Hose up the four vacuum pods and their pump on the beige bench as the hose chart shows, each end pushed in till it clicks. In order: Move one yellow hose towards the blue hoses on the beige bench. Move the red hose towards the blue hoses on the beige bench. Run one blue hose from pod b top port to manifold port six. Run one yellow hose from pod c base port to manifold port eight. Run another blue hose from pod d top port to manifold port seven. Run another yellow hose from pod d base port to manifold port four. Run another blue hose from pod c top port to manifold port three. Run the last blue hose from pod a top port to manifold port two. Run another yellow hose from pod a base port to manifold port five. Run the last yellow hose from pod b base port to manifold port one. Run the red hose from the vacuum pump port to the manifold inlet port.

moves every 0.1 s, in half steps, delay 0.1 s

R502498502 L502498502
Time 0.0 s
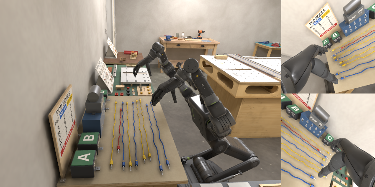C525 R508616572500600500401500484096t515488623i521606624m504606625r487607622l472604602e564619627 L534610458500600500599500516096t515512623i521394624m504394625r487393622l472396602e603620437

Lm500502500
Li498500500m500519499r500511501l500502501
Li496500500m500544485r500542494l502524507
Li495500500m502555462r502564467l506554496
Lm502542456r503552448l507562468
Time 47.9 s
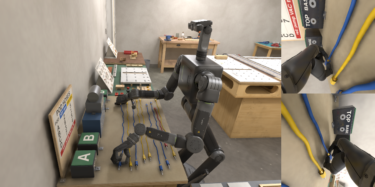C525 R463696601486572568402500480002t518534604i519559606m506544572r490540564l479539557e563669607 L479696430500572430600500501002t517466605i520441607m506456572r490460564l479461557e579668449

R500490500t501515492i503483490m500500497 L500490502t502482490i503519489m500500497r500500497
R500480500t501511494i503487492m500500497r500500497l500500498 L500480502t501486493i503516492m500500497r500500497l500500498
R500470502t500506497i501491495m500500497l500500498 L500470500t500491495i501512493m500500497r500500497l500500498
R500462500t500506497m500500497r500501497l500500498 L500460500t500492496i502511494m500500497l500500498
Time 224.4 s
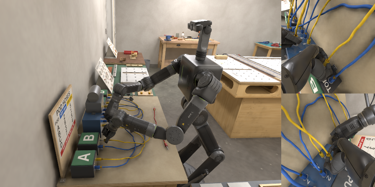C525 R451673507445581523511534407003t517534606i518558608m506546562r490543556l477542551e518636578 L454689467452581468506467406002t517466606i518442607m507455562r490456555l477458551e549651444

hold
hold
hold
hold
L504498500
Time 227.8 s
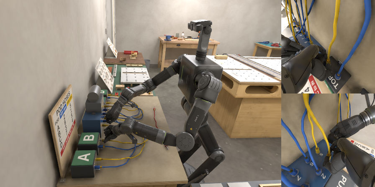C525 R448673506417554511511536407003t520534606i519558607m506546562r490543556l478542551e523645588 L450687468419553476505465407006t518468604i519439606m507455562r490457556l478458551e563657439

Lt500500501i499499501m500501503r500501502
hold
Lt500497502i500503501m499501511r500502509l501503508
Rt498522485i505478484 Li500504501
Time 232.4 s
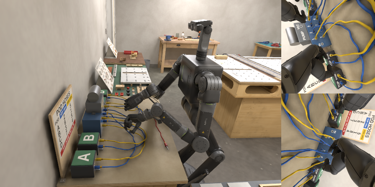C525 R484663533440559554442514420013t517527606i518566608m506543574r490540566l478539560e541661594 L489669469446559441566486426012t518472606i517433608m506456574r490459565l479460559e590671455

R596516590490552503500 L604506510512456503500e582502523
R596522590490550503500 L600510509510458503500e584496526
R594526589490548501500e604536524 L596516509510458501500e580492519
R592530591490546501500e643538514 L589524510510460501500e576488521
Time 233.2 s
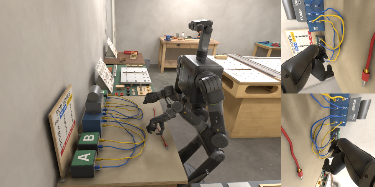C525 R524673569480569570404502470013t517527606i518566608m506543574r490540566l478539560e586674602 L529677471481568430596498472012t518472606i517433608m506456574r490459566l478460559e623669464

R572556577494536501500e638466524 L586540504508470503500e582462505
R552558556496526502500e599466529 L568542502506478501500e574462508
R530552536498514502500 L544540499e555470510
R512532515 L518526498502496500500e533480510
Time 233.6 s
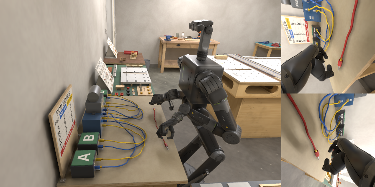C525 R538684583494572569400500491013t517527606i518566608m506543574r490540566l478539560e613668607 L545685472492572431599501490012t518472606i517433608m506456574r490459566l478460559e638662465

Le515490506
hold
R498500500 L498500500
hold
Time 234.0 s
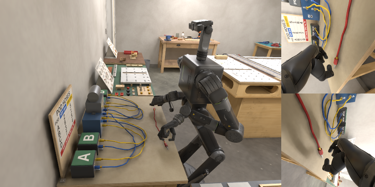C525 R539687584495572569400500493013t517527606i518566608m506543574r490540566l478539560e616666610 L547688471493572431600501491012t518472606i517433608m506456574r490459566l478460559e642660466

Le493500487
Le476506461
Le463508439
L496500500e455510436
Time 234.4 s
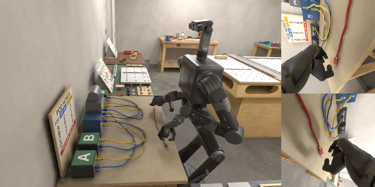C525 R539687584495572569400500493013t517527606i518566608m506543574r490540566l478539560e616666610 L547688472493572431600501491012t518472606i517433608m506456574r490459566l478460559e640660463

R496500498500502500500 L496502500500496498500e457510451
R492508497500510500500e483508492 L496508500500484498500e468516494
R489516495500518500500e468514484 L496514498500470498500e476520533
R487522494500522498500e465518476 L496518500500464498500e474526549
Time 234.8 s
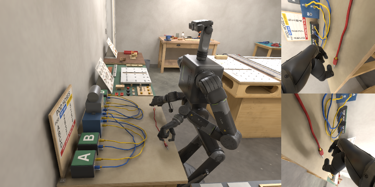C525 R538688584498572569400500497013t517527606i518566608m506543574r490540566l478539560e615667609 L547689471498572431600500497012t518472606i517433608m506456574r490459566l478460559e632663454

R487524494500522498500e468516476 L496520500500466500500e477522544
R490528497500514500500e481508488 L496526500500478500500
R496530498e494502501 L498530500
R500526500e504498504 L500526500
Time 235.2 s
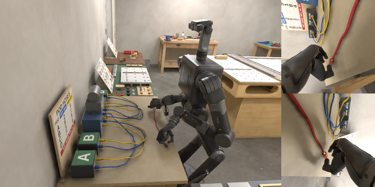C525 R536694583506572569400500509013t517527606i518566608m506543574r490540566l478539560e608670605 L547694471511572432599500517012t518472606i517433608m506456574r490459566l478460559e628667462

R500518500e504498502 L500518500
Re502498502
hold
Lt500501501
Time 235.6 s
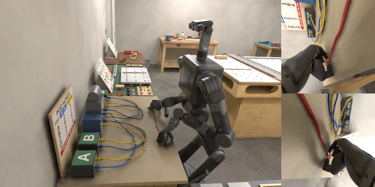C525 R537696583506572569400500509013t517527606i517566608m506543574r490540566l478539560e609670606 L547696471511572432599500517012t517472606i517433608m506456574r490459566l478460559e628667462

R498502500
Rt500501500 Lt500500501i500501500
Rt500505500i500495500 L498502500t500495501i501505500
hold
Li501505500
Ri501495500 Lt501498500i501505500
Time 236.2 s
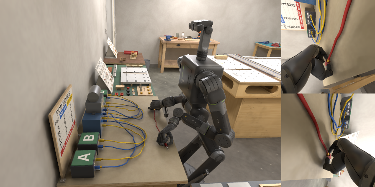C525 R536696583506572569400500509008t517531606i518564608m506543574r490540566l478539560e608670606 L547696471511572432599501517007t517469607i518437608m506456574r490459566l478460559e628667462

Rt501501500i501495500 Li501505500
R502502500500500498500t501502500i501495500 Lt501502500i500503500
Rt500498500i500499500 Lt501493495i501509495m500500498r500500499l501500499
Rt501509496i502490495m500500498r500500498l501500498 Lt502483490i503517489m500500497r500500497l501500497
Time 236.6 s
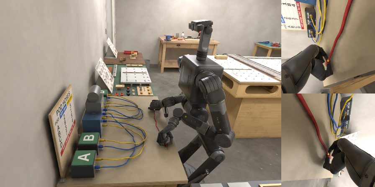C525 R536696583506572569400500509005t518532606i518561608m506543574r490540566l478539560e608670606 L546696471511572432599501517006t517469607i518439608m506456574r490459566l478460559e628667462

R500504500t502518490i504482489m500500497r500500497l501500497 Lt503476486i505521485m500500497
Rt503524486i505478485m500500497 Lt503478487m500500497r500500497
R498498500m500500497r500500497l501500497 L500498502t503477487i504522486m500500497r500500497l500500498
R498492500t503523486i505478485m500500497r500500497 L498492500m500500497l500500498
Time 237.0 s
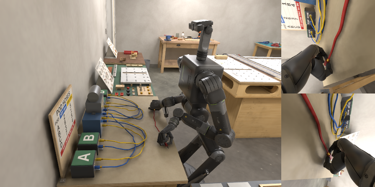C525 R537696583506572569400500509002t518535605i518559607m506543571r490540563l479539557e609670606 L547697471511572432599500517002t518466605i519441606m506456570r490460562l479460556e628667462

R498482500m500500497l501500498 L498482500m500500497r500500497l500499498
R498472500t502518489i504481488m500500497r500500497l500500498 L498472500t502481488i504518488m500500497r500499497l501499498
R498462498t501514492i503485491m500500497l500500498 L498462502t501486491i503515491m500500497l500499498
R498456498t500509495i502488494m500500497r500501497l500500498 L498454502t500490494i502511494m500500497r500499497l500499498
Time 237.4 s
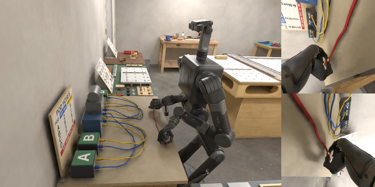C525 R537693583506572569400500509001t519536605i518559608m506543567r490540560l479539554e608670605 L547693471511572432599500517002t518465606i518441608m506456566r490459559l479459553e628667463

R498462498i502489494m500500497r500501497l500501498 L498462502t500491495i502510494m500500497l500499498
Rm500500497l500501498 L498480502r500499498
R498494500
Rm500501499r500501499l500501499 Lm500499499r500499499
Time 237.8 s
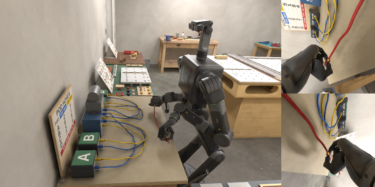C525 R537687582506572569400500509002t518535606i519559608m506544563r490541557l479540552e607671603 L547687472511572432599500517002t518466606i518441607m506456563r490458556l478458551e627668464

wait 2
Rm500501500r499502499l500501500
R496500498 L496500500
R494500497 L494502499
hold
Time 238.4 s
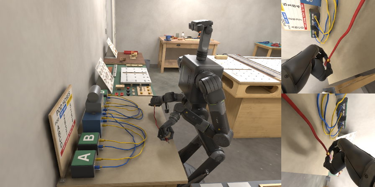C525 R536687582506572569400500509002t518535606i519559608m506545563r490543556l478542551e607671603 L547687472511572432599500517003t518466606i518441607m506455562r490458556l478458551e627668465

hold
L498498500
hold
R496498500 L496496500
R472488495500496500500 L472482497500504500500
R443474489500492498500 L440462493500508500500e443520502
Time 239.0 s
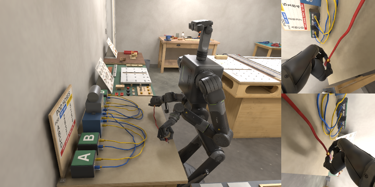C525 R536687582506572569400500509002t518535606i519559608m506545563r490543556l478542551e607671603 L546687472511572432599500517003t518466606i518441607m506455562r490458556l478458551e627668465

R413460484500484498500e422516479 L410444492502514500500e411526504
R398450480500480498500e406514477 L392432492502520500500e393526506
R390446479500474498500t500511495i502488493e400510478 L384432497502526500500t500489494i502512493e387520503
R390444477500468498500t501513493i502486491e400502480 L383434501504530502500t501486493i503514492e384510497
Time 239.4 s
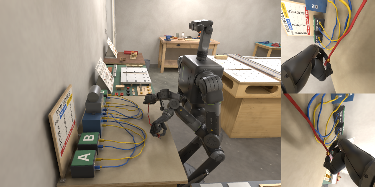C525 R518679579500571570400502498002t518535605i519559608m506545563r490543556l478542551e588674597 L528675470504573432600500506003t518466606i518441607m506455562r490458556l478458551e605674466

R388442473500462498500t501515492i502483490e399496486 L383442503504536502500t501484491i503516490
R389440471498456496500t503518490i502482488e400488493 L384452507504542502500t502482489i504518488e399490466
R389438465498448496500t503520488i502480486e401482499 L386468513506552505500t502480487i504520486e419482451
R396438460498440498500t504522486i504479484e406474511 L393486520507558507500t502477486i504521484e444478441
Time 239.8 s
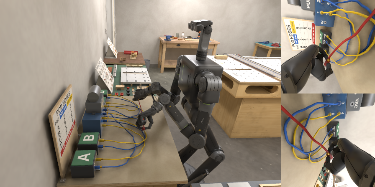C525 R498669574485571568403504475001t517535605i519558607m506545563r490543556l478542551e572673595 L507666471489574434599501484002t518466606i519442607m506455562r490458556l478458551e588673464

R414442446498434498500e406466532 L408502530509562507500
R431446436498432498500e414462534 L421512537509566507500t503478487
R446452429498432498500t504521487e429464524 L435518543509566507500i505522484
R454458426496432500500 L441522544511566509500
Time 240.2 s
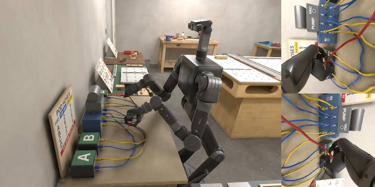C525 R479657564460572556422506437001t516536605i518558607m506545563r490543556l478542551e554667599 L486665477461576448584506446002t517465605i519441607m506455562r490458556l478458551e579669453

R456462425494430499500 L445526544513568510500
R456468427492430497500 L445528542513568508500
R453480436493432495500 L444530536515566506500
R449494450493436493500 L443530526516562502500e447450450
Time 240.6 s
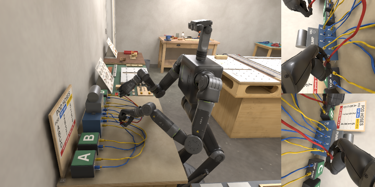C525 R469650548440574531459505409001t516536605i518558607m506545563r490543556l478542551e542660601 L474670487439576476551514415002t517465605i518442608m506455562r490458556l478458551e575662439

R448510462491440487500 L444530518517558496500e437454473
R449522470492446479500 L446530514515554490500e426460498
R454530479493458477500 L449530508514544485500
R457532485494472479500 L455530505510530485500
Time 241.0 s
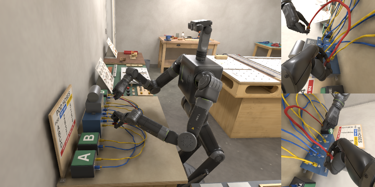C525 R458651538440580502500503400001t516536604i518558607m506545563r490543556l478542551e532653603 L462675493438578509515522404002t517465605i518442608m506455562r490458556l478458551e562653433

R471524493498486486500 L470522503505518489500
R488510499 Lt502481489i505520485r499499500
Rt504519489i504480486 Lt502485492i504517488m500499499r499499499l500499499
Rt504515493i504484490m500500499r500501499l500500499 Lt501489495i503513492m500499498r500499498
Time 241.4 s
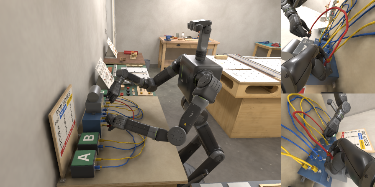C525 R452656535449586493513500401001t516536605i518558607m506545563r490543556l478542551e527648600 L455680494447582521502526404002t517465605i518442608m506455562r490458556l478458551e552649438

Rt503510496i502487493m500501498r500501498l500501498 Lt500492496i502511493m500499499r500499499
R500500502t503508497i502490495r500501499l500501499
Ri501490494m500500499 Lm500500501l500501500
Ri497490493m500499501r500500501l501499501 L502498502
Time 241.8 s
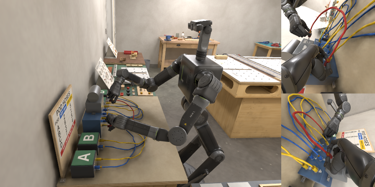C525 R452656535449586493513500401002t517535606i523558608m506546561r490544554l478543549e527648600 L455680494447582521502526404003t517466606i518442608m506454561r490457555l478457550e552649438

L504498502
hold
Rt502510495i502491495
hold
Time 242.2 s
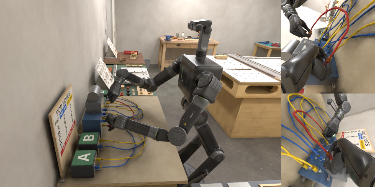C525 R452656535449586493513500401003t518534606i518558607m506545562r490544555l478542550e527648600 L455680494447582521502526404003t517466606i518442607m506454562r490456555l478458550e552650438

hold
R500498500501500490500 L500498504500500496500
R496498500502500482500 L495500506501500492500
R492496499502500484500 L491500505
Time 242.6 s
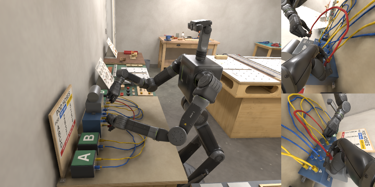C525 R452656535450587494513500401003t519534606i519558607m506545562r490544555l478542550e527648600 L455681494447582521502526404003t517466606i518442607m506454562r490456555l478458550e552649438

R490498499 L488498503
R488498499e487484505 L488498501
R486496500e487482509 L486496498
R490496503e489486507 L490496499
